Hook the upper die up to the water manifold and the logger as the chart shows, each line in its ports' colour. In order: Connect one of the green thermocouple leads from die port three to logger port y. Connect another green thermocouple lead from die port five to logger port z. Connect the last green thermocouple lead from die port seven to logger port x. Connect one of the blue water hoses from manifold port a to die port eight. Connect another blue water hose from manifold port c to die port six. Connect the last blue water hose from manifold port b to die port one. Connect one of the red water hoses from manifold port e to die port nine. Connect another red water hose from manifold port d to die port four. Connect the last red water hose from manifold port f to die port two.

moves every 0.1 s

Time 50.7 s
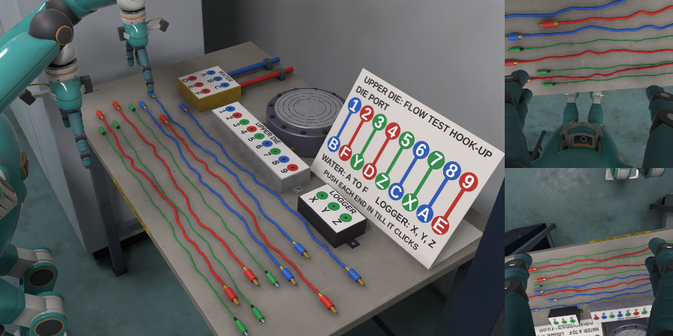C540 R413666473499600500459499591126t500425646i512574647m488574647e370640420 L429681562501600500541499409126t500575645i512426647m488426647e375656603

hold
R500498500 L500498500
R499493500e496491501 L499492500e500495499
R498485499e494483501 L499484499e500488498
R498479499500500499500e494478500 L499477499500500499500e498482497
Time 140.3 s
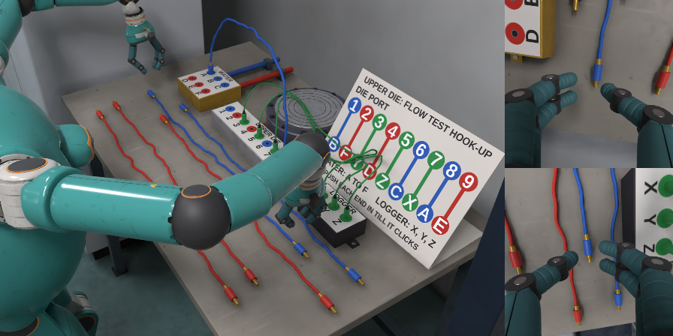C540 R526717462498598518588493548023t500479645i512519647m488519646e481645397 L420716632512599495419507442026t500522646i512479647m488479646e344650606

R506504494483495497500 L496504499505507512500
R504503497489498498500 L498504500503503508500
R502502499
hold
hold
hold
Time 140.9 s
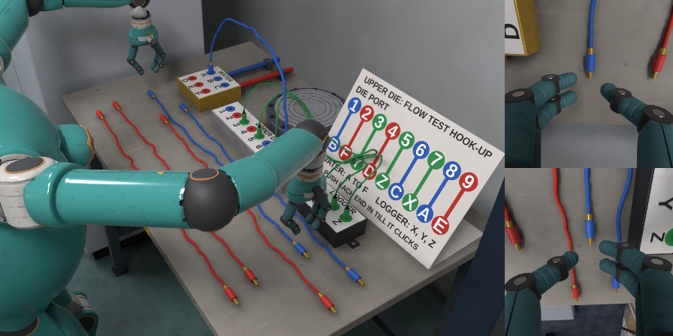C540 R528718459500600500585500552023t500479645i512519647m488519646e483644403 L419717632500600500415500447026t500522646i512479647m488479646e349650606

hold
hold
R500501501 L500501499
L500502499
hold
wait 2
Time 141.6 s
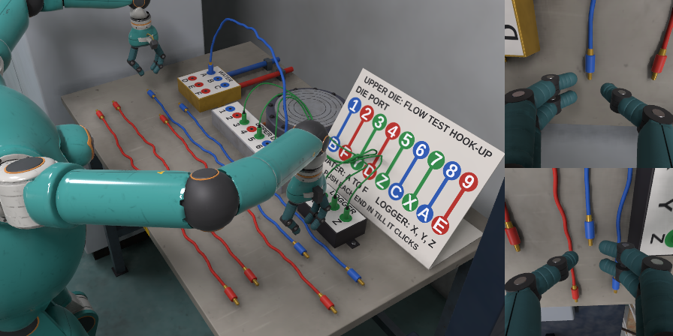C540 R528718460500600500585500552023t500479645i512519647m488519646e483644404 L419717632500600500415500447026t500522646i512479647m488479646e349650606

R497510504498499499500 L502510496501500501500t500497499i500501500m500501500
R495520508496499498500 L503519492503499502500t500493498i500505499m500504499
R494525511496499497500 L505525491504499503500t500497499i500502500m500501500
R495524510496499497500e504506513 L505524492504499503500t500494498i500505499m500505499
R497527505e504508511 L502526495t500503501i500499501m500500501
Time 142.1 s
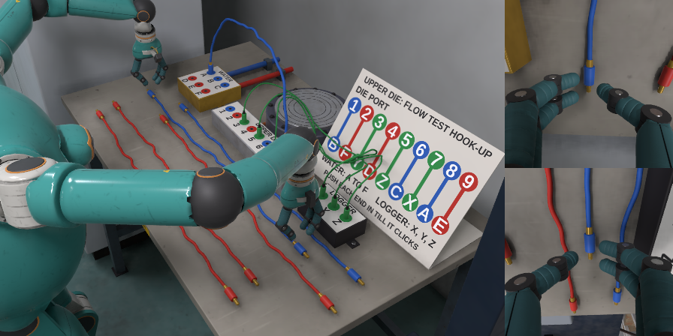C540 R526728463503600494584500554023t500479645i512519647m488519646e484647409 L421727628496600505416499446019t500517644i512482646m488481646e352654606

R499527503e503511508 L500527498501500500500
R500523500 L500523500
R500515500 L500516500i500499500
R500513500 L500512500
R500509501 L500509500
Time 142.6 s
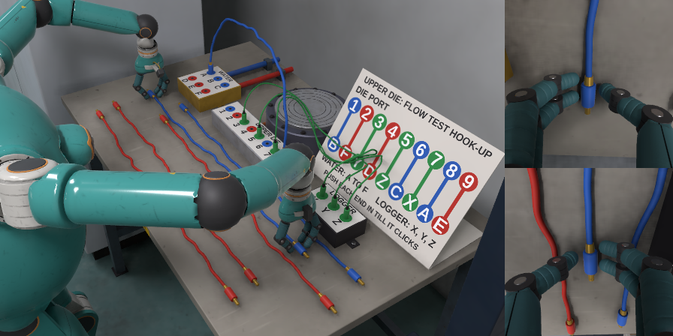C540 R526738464504600493584500554023t500479645i512519647m488519646e486652411 L421737628496600506416500446022t500520645i512482646m488481647e353658606

R500505500
L499506499
L499506499500500501500
hold
Ri500500501 Li500498502
Rt500503501i500497501m500496500 Lt500497501i500502502m500505500
Rt500504500m500495500 Lt500496501i500503501
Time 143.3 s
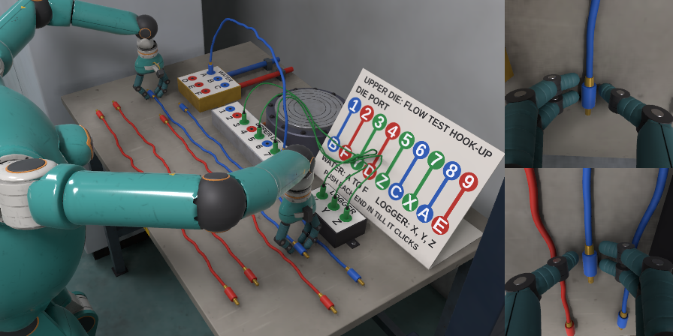C540 R526739464504600494584500554022t500480645i512519646m488519646e486652411 L421737628497600506416501446021t500520645i512482646m488482647e353658606

Ri500496500 Lm500506500
Rt500505500i500495500m500495500 Lt500494500i500505500m500506500
Rt500505500i500495500m500495500 Lt500494499m500506499
Rm500499500 Lt500499499i500504500m500501499
Rt500499500i500496500 Li500504500m500500499
